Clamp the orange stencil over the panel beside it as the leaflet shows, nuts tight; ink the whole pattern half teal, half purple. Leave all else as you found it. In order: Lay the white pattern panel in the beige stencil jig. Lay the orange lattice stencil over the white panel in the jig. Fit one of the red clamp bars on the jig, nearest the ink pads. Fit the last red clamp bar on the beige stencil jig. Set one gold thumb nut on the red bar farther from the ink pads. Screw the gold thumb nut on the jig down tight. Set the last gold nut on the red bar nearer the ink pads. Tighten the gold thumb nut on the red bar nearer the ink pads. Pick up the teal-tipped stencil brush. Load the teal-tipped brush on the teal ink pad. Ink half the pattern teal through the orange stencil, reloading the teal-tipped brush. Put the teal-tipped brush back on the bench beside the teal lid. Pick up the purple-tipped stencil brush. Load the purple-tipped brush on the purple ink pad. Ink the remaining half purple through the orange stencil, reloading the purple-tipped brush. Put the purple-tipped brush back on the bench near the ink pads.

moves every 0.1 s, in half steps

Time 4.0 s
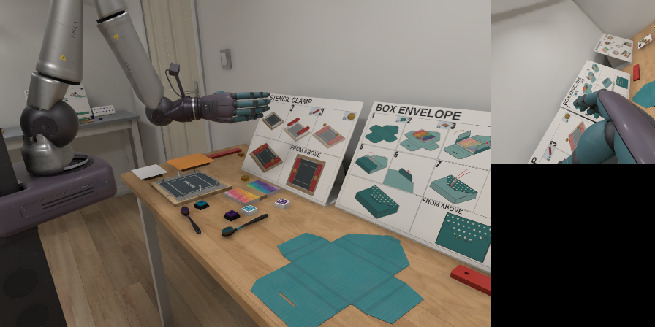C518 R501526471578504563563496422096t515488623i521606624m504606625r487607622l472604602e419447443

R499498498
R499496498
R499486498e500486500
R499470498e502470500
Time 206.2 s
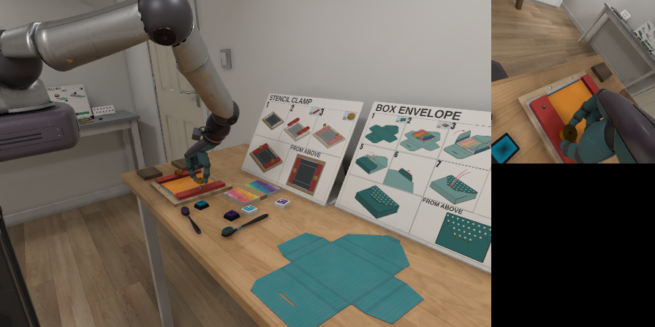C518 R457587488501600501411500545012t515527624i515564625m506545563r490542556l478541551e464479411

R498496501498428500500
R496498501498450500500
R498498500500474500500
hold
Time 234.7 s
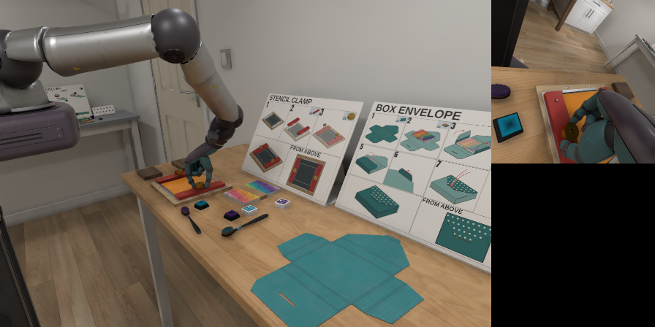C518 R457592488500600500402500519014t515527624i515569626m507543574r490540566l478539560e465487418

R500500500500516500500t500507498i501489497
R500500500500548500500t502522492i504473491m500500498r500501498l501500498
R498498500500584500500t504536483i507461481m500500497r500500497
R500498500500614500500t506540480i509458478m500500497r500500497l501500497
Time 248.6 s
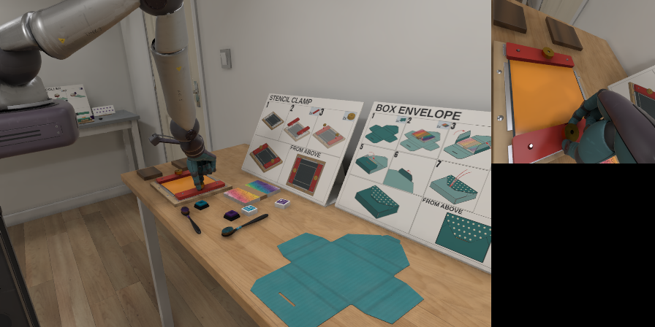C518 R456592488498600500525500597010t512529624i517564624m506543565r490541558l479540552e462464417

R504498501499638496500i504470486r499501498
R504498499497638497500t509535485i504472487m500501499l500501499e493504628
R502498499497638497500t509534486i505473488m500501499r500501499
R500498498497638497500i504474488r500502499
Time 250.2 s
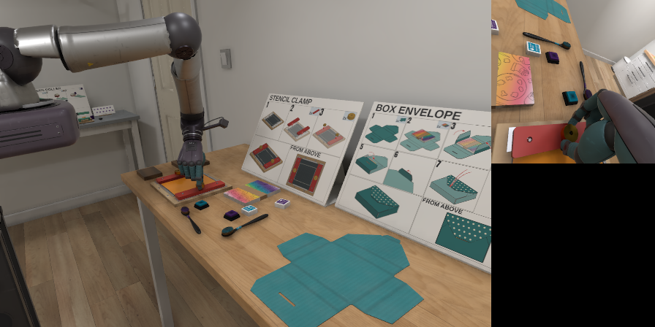C518 R457592488500600499498499400011t515528624i515563624m506545562r490543556l478542551e463486448

R500498500502502500500t505532487i505476490
Rt504531488
Rt510540481i494470484
R500498498500500500500t514542478i495468481
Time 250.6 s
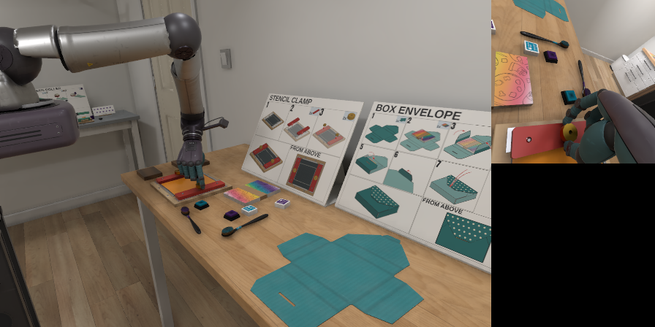C518 R456592488500600499497499400009t509529623i525561624m506545562r490543556l478542551e463486448

Rt516542478
Rt515542479i502468483
R496500499t510542479i505469484
Rt505543478
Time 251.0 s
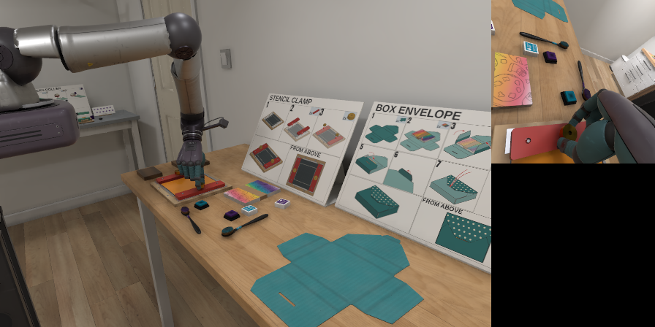C518 R456592488501600499497499400011t522528624i515562624m506545562r490543556l478542551e463486448

hold
Rt501542478
Rt500527490i504480492
Rt500505499i501496499
Rt500498500i500501500
Rt500497500i499503500
Rt499493499i499507500m500500502r500499501l500499501
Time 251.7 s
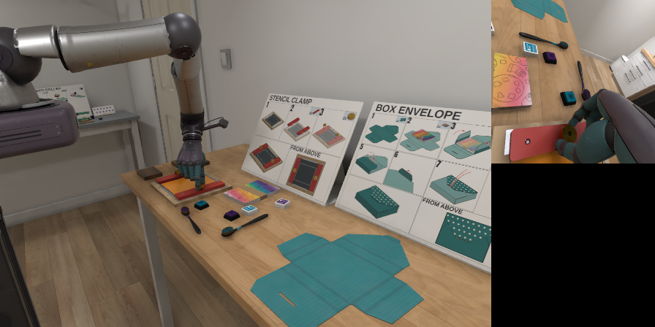C518 R456592487501600498497498400016t522524624i515564624m506545562r490543556l478542551e463486448

Rt496494500i500509501r500499502
Rt494497500i500505501m500498507r500498506l501498505
Rt495500500m500498508r500499504l501499504
R500498500502492500500t497502500m500499508r500497504l501498504
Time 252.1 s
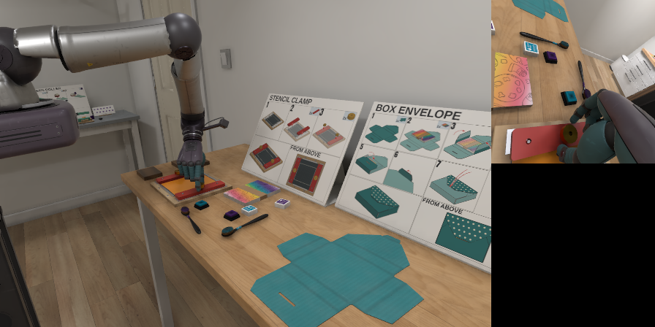C518 R456592487500600499497499400023t517520624i515572625m506543569r490541561l479540555e463486448

R502498500502470500500r500499505l501498503
R502498500502440500500
R502500500500406500500t499501500m500500501l500500502
R500498500500382500500
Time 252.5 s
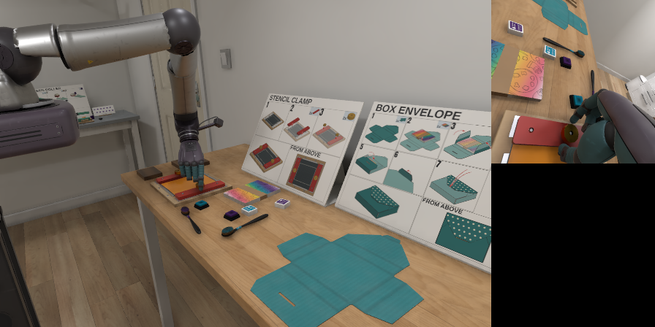C518 R457592488500600500527500404021t516521624i515572626m506543573r490540565l479538558e462483450

R498498500500370500500r500500501e492450506
R498498500500364500500l500501501
R499498498500364500500m500501501
R499498498500364500500e494446476
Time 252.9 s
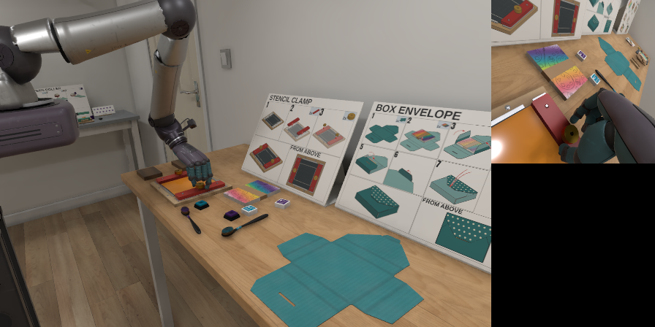C518 R457592488500600500588500453021t515522624i515572626m506543574r490540566l478539559e460473451

R499498498500364500500
R498498500500364500500e500452444
R498498501502362500500i500499500
R498498500502364500500
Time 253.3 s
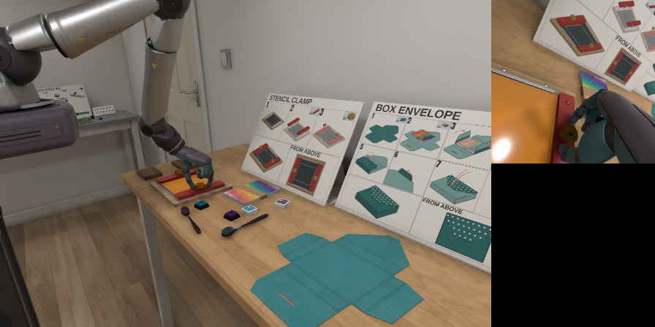C518 R457592489500600499594500533021t515522624i515572626m506544574r490540566l479539559e460464443

R497498497502364500500
R497500497502364500500e508498376
R497500495502362500500
R501500496502364499500
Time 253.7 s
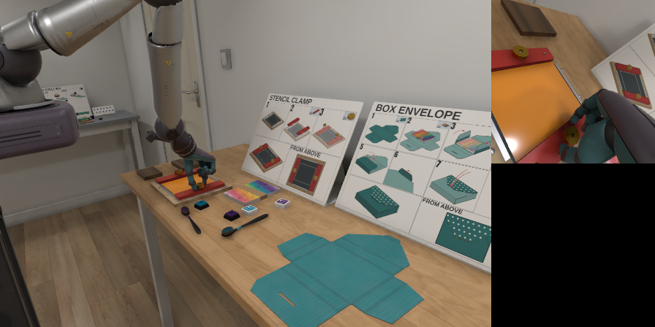C518 R456592489499600500539501592021t515522624i515572626m506544574r490540566l479539559e461462424

R506500491500368498500e503608325
R513500491500374498500e498628359
R512498495502372499500
R508496500502368500500
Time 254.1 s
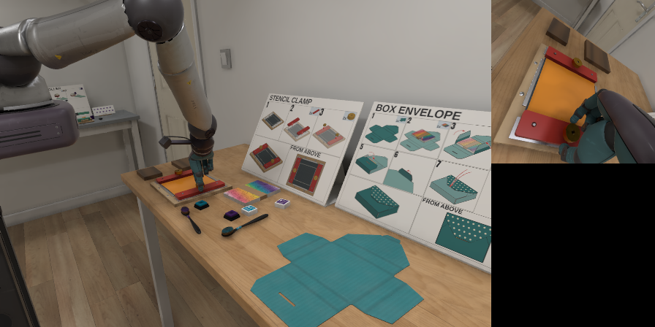C518 R456593488501600499461501592021t515522624i515572626m506544574r490540566l479539559e462481400

R504496501501366502500
R501496502500370502500t500504500i500494500
R501496504500390502500
R499496504500416502500i500494499
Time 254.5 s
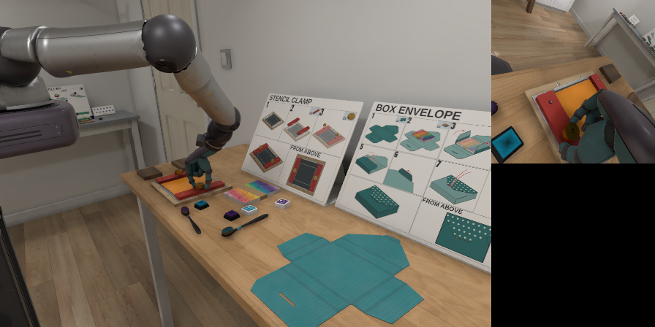C518 R457592488501600500408501538017t515525624i514570626m506544574r490540566l479539559e465491410

R500498502500450502500t500503500i501499499
R498498500500482502500t500503500
R500498498500520500500t500503500
R499498498500552500500t500503500i501498500
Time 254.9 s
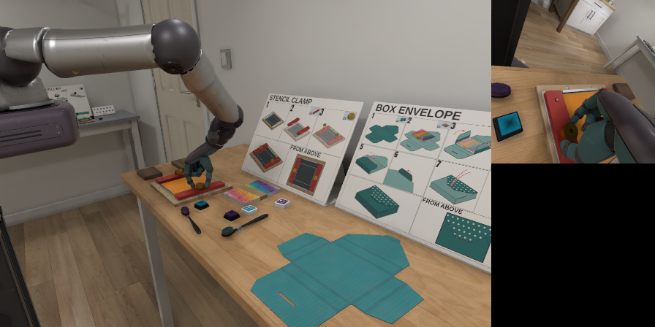C518 R457592488500600500402500521015t515528624i515571625m506544575r490540566l479539559e465492415

R500500500500588500500t500504499i500495499m500500499e488488425
R498500500500616500500t501517495i502481495m500500497r500501498l500500498
R498500500500632500500t504532487i505468487r500500497l501500497
R498498500502636500500t507540480i507461481m500500497r500500497
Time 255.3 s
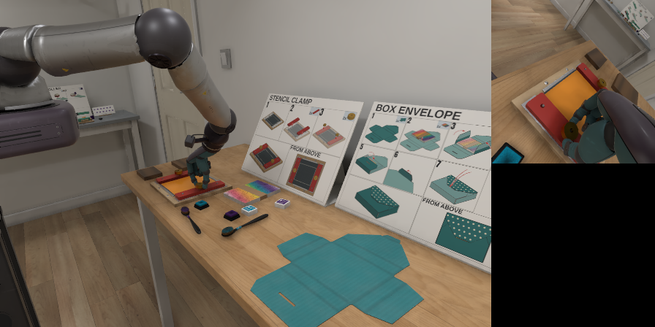C518 R457593488500600499432501573010t513530624i515566625m507544572r490541564l479539558e463487402

R496498499502636500500m500500497r500500497l501501497
R496496501502636500500t508540479i507462481m500500497r500500497
R495496503502636500500m500500497r500500497l500500498
R497496503502638499500t511540480i506464482m500500497r500500497l500500498e494402670
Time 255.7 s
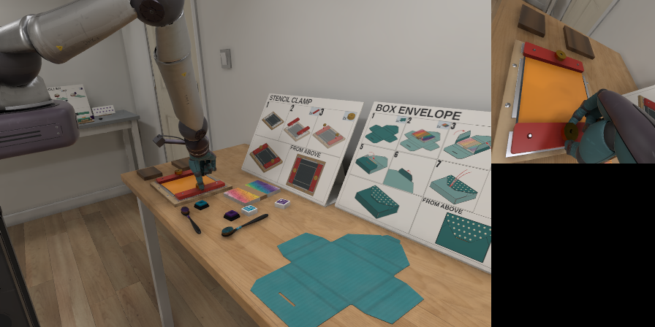C518 R457593488498600499506501600009t508531623i516564624m507544568r490540561l479540555e462468411

R501496502501640496500t514538482i505467484m500500497l500500498
R502496499499640496500t517535485i504473488m500500497r500501497l500501498
R503496497497638497500t518530488i503479491m500500497l500501498e490504629
R500496498497638497500t517527491i502483494
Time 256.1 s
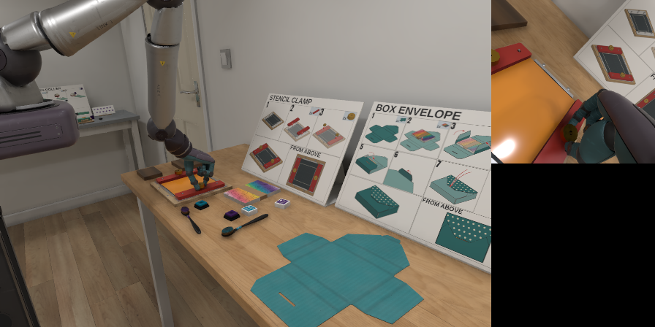C518 R457592488499600501578500562010t510529624i516563624m507544565r490541558l479541552e460462436

R498498500499638498500t513524492i501486495m500501498r499501499l500501499e493536593
R497498503499638498500t510523492i500487495
R497498503499640498500t509523492i502488496e501552554
R499498504498640500500t508524492i502485495r500501499
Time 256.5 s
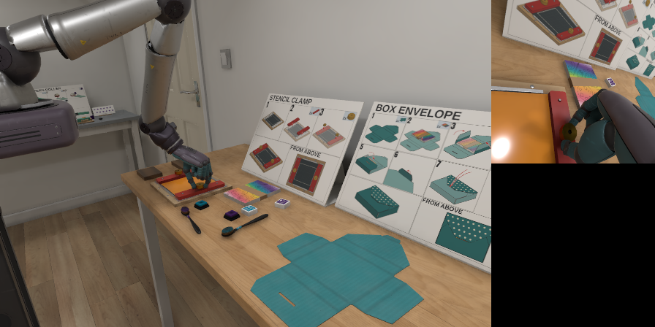C518 R457592487500600501599500485012t514528624i515564624m507545563r490542557l478542551e459468449

R501498504498640500500t509533486i504477491
R501498504498638500500t509538483i505472488r500501499
R501498502498640500500t509539482i505471487e510560501
R503496503500636500500
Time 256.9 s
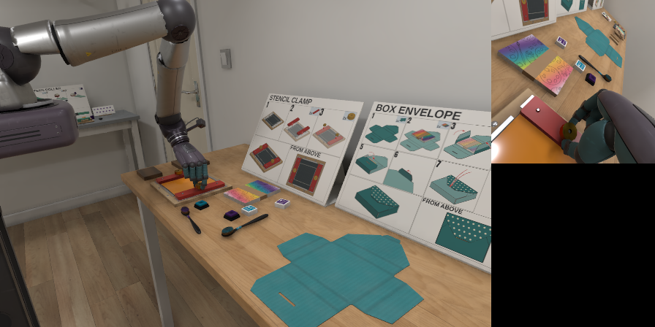C518 R456593488500600500556500417010t514530624i517564625m507545563r490543556l478542551e461478452

R506496501500616500500t510538482i504469486
R506496501500590498500t512537482
R506496500500556498500t513536483i503470486
Rt513534484i504472487
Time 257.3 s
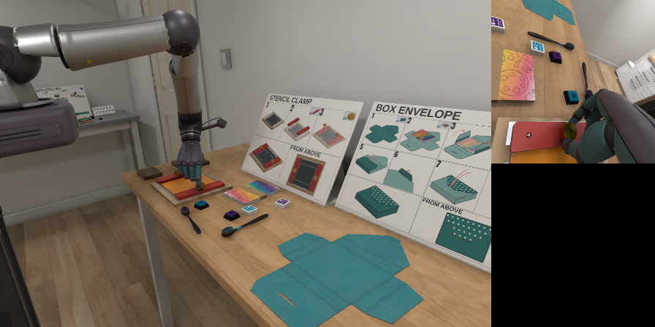C518 R456592488500600500501500400010t513530624i516565625m507545563r490543556l478542551e462484450

Rt511533486i504473489
Rt509531486i505475490
Rt507530488i504476491
R500500498500500500500i502475490
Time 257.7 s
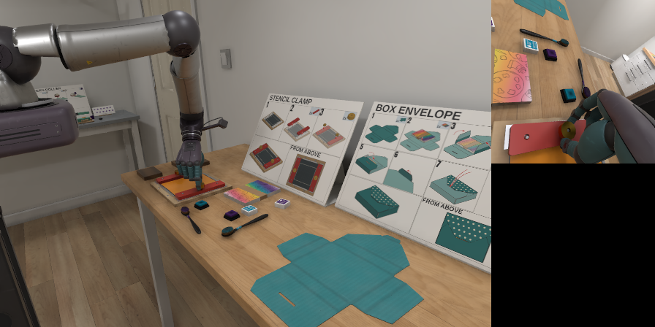C518 R455592488500600500497500400010t516530624i519565625m507545563r490543556l478542551e462485450

hold
Ri504476491
hold
hold
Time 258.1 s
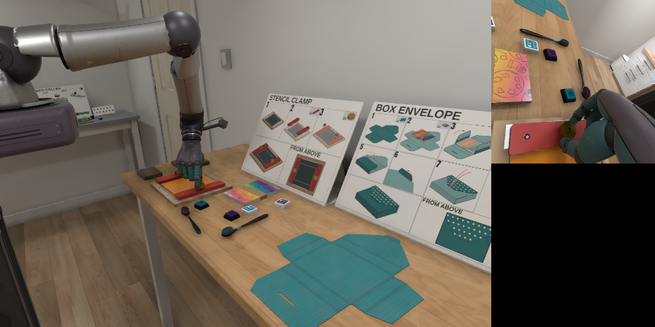C518 R455592488499600500497500400010t517530624i516565625m507545563r490543556l478542551e462485450

R499498498
hold
hold
hold
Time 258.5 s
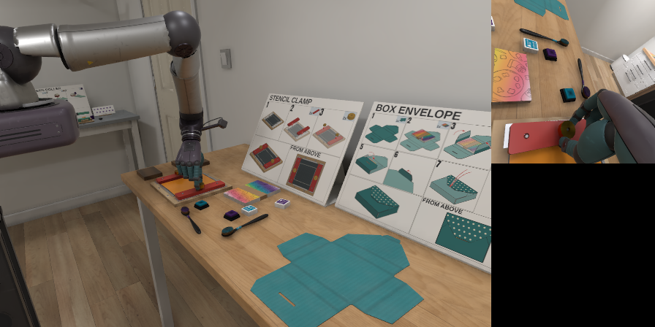C518 R455592488499600500497500400010t519530624i516565625m507545563r490543556l478542551e462485450

hold
R499498498t502530487
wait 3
Rt501520493i502483494
Rt500505499i500496499
Rt500498500i500502500
Rt500497500i500504500
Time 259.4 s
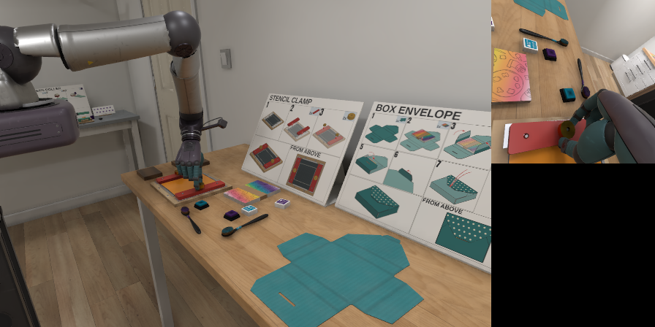C518 R455592488500600500497500400012t519529624i516566625m507545563r490543556l478542551e462485450

Rt500492499i501507500m500500501r500500501l500500501
Rt498491500i500508501m500499505r500500503l501498503
Rt497493500i500503500m500499506r500499503l501498505
Rt497497500i499501500m500500506r500498506l500499503
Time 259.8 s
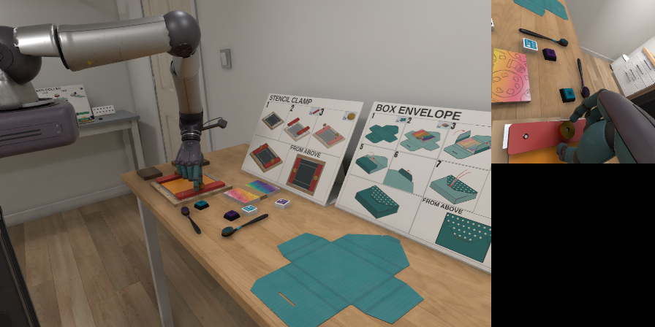C518 R455592488500600500497500400024t518520624i516574625m507544567r490542559l479540554e462485450

R502500499500494500500t497500500m500500506r500499504l500500502
R509498498500474498500m500499505r500500504l500500502
R511498497500448498500r500500502
R509498496500414498500r500500502l500500502
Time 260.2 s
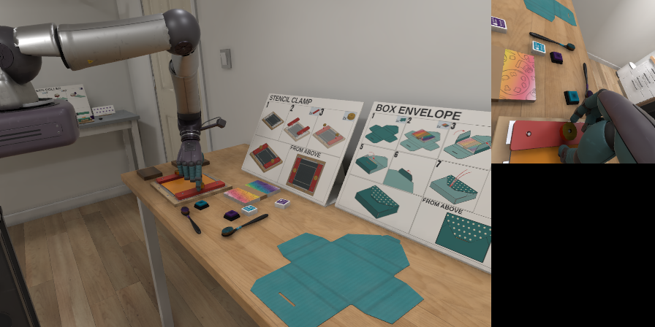C518 R456592488500600500510500401023t515520624i515573625m507543573r490541564l478540557e462483451

R505498497500390500500m500500501r500500502
R500498498500376500500r500500502l500500502e489452512
R498498500500370500500l501500501
R498498500500370500500r500499501e491452494
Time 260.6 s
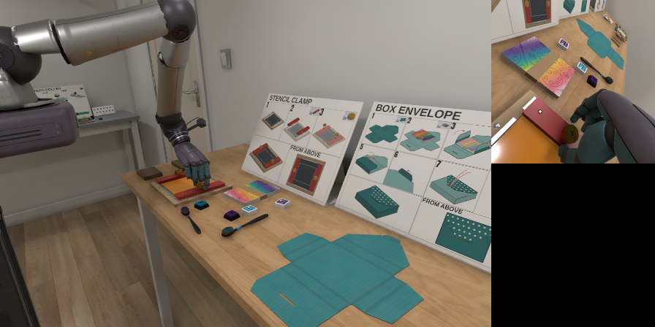C518 R457592488500600500572500431023t515520624i515573625m507543574r490541566l478540559e460475453

R498498500500370500500l501499501
R499498498500370500500e498454468
R499498498500370500500
R499498498500370500500
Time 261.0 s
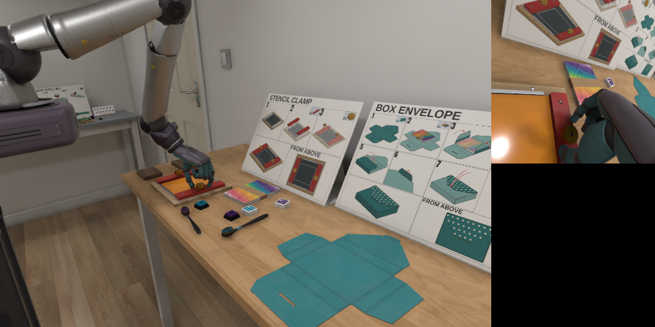C518 R457592488500600500600500503023t515520624i515573625m507543574r490540566l479539560e459466448

R498500500502370500500e506466427
R498500500502370500500
R499498498502370500500
R499498496502370499500e510506369
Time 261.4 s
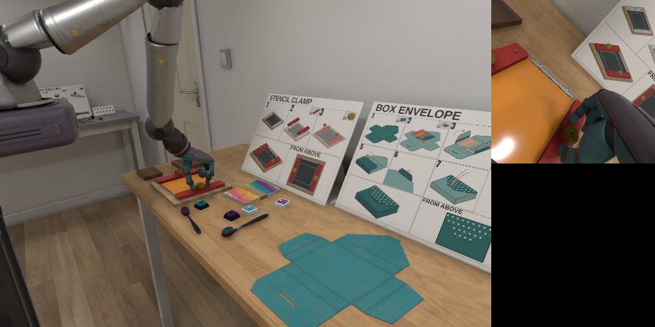C518 R456592489499600500568501574023t515520624i515573625m507543574r490540566l479539560e460460436

R499500496502370500500
R501500494500372500500
R506500491499374498500e502620321
R513500491500374498500e497640357
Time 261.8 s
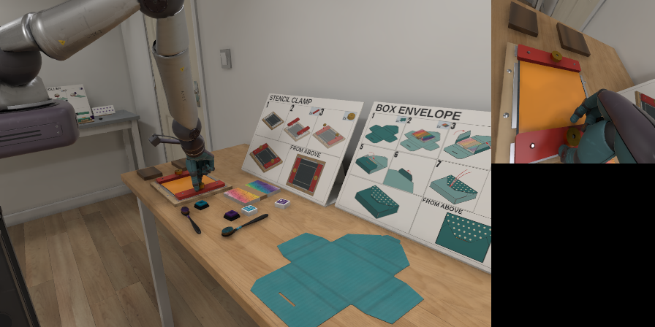C518 R455593489500600499495501600023t515520624i515573625m507543574r490540566l479539560e462470409

R514498493502374499500
R508496500503372503500
R504496501501376502500
R501496502501394502500
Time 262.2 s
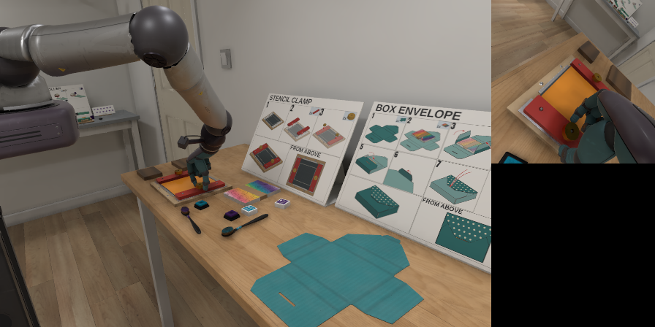C518 R457593488501600499427501568023t515520624i515573625m507543574r490540566l479539560e463489402

R501496502501420502500
R500498502500452502500
hold
hold
